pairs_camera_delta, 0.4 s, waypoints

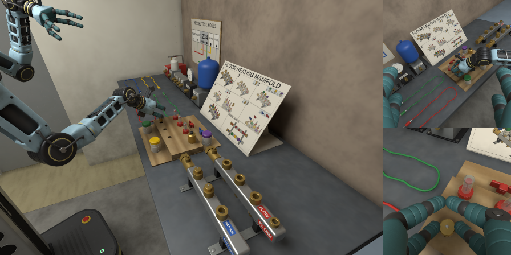R -146 -74 937, 51 22 83, 77 32 -55, 0, tips 19 -9 129, 19 6 128, -19 16 131, -19 -16 131. L -499 -409 795, 90 42 9, -27 71 -65, 112, tips 19 66 131, 19 -66 131, -19 -66 131, -19 66 131. Base. Camera 514, -4 -84 -54

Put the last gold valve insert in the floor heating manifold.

R: position x=+21 y=-4 z=-63 rotation rx=+0.1 ry=+3.8 rz=+2.6 thumb thumb_x=+0 thumb_y=+1 thumb_z=+0 index index_x=+0 index_y=-1 index_z=-1 middle middle_x=+0 middle_y=-9 middle_z=-3 ring ring_x=+0 ring_y=+10 ring_z=-4 | L: position x=+0 y=+0 z=+0 rotation rx=+0.1 ry=+0.0 rz=+0.0 | base forward=+0 left=+0 turn_left=+0.0
